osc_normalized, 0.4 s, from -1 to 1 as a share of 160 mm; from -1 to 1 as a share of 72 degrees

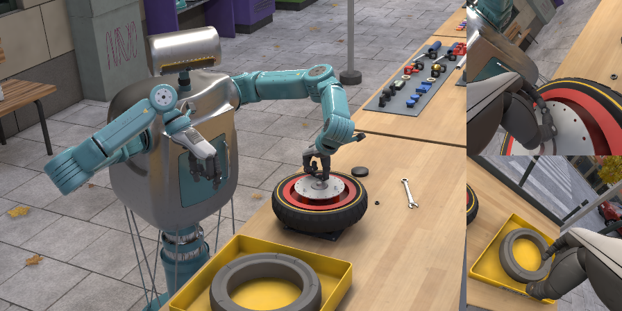R 447 -259 271, 0 0 -100, 100 -1 0, 32, tips 16 15 124, 15 79 126, 6 44 74. L 483 131 115, 0 0 -100, 99 -15 0, 4, tips 18 -33 106, 18 -59 108, 7 -45 63. Base. Camera 1505 -1185 1020, -64 63 -44, 72 69 -8

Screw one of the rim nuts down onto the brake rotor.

[0.000, 0.000, 0.000, 0.000, 0.000, 0.000, 0.35, 0.000, 0.000, 0.000, 0.000, 0.000, 0.000, 0.000, 0.000, 0.000, 0.020, 0.001, 0.004, 0.003, -0.003, 0.698, 0.78, 0.000, 0.016, 0.001, -0.006, -0.029, -0.001, 0.000, 0.000, 0.000, 0.000, 0.000, 0.000]
